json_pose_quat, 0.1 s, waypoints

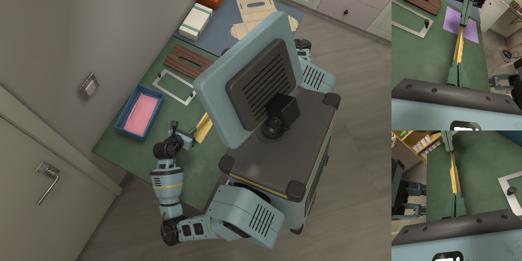R 344 -216 88, -9 81 -58, 97 -7 -24, 1. L 358 -36 88, -19 -82 -54, -97 6 24, 1. Base. Camera 158 395 1302, 15 -33 -93, -88 -47 3
{"right": {"position": [0.344, -0.216, 0.088], "rotation": [0.385, -0.686, -0.565, -0.251], "gripper": 0.001}, "left": {"position": [0.358, -0.036, 0.088], "rotation": [0.416, 0.639, -0.599, 0.243], "gripper": 0.001}, "base": [0.000, 0.000, 0.000]}

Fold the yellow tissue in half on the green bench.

{"right": {"position": [0.372, -0.218, 0.065], "rotation": [0.362, -0.677, -0.579, -0.274], "gripper": 0.000}, "left": {"position": [0.385, -0.038, 0.066], "rotation": [0.394, 0.629, -0.614, 0.268], "gripper": 0.000}}
